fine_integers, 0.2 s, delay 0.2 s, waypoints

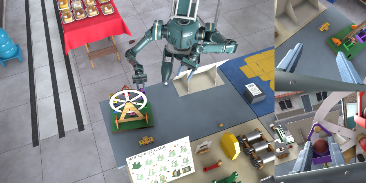R 645 -244 287, 95 30 -1, 30 -95 1, 31. L 608 51 424, 65 -34 -68, -46 -89 0, 68. Base. Camera 1655 69 1631, -58 -20 -79, -21 97 -9
64494,-24413,28705,-20755,-3338,-20484,3080,60825,5132,42446,26356,-6427,11558,6777,0,0,0

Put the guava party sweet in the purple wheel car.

65863,-24117,27505,-20806,-3243,-20521,2907,60833,5175,42380,26429,-6446,11448,6777,-1,5,-5
